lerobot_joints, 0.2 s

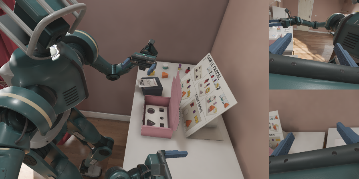R joints 40 70 -41 122 25 -30 -127, 557 -251 268, 92 34 -17, 35 -94 0, 110. L joints 20 32 4 116 -46 85 -48, 334 149 322, -22 -97 10, -97 22 -3, 110. Torso joints 368. Base. Camera 416 -509 764, -9 76 -65, 99 17 5
{"right_j1.pos": 40.3, "right_j2.pos": 70.0, "right_j3.pos": -41.3, "right_j4.pos": 122.1, "right_j5.pos": 24.6, "right_j6.pos": -30.1, "right_j7.pos": -127.1, "right_grip.pos": 100, "left_j1.pos": 20.2, "left_j2.pos": 32.1, "left_j3.pos": 4.2, "left_j4.pos": 116.5, "left_j5.pos": -46.0, "left_j6.pos": 85.0, "left_j7.pos": -47.9, "left_grip.pos": 100, "t1.pos": 368.0, "forward.pos": 0.0, "left.pos": 0.0, "turn_left.pos": 0.0}

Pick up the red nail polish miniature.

{"right_j1.pos": 40.3, "right_j2.pos": 70.1, "right_j3.pos": -41.2, "right_j4.pos": 122.1, "right_j5.pos": 24.5, "right_j6.pos": -30.0, "right_j7.pos": -127.0, "right_grip.pos": 100, "left_j1.pos": 20.2, "left_j2.pos": 32.1, "left_j3.pos": 4.2, "left_j4.pos": 116.6, "left_j5.pos": -46.0, "left_j6.pos": 84.9, "left_j7.pos": -47.8, "left_grip.pos": 100, "t1.pos": 368.0, "forward.pos": 7.6, "left.pos": 30.4, "turn_left.pos": -1.1}
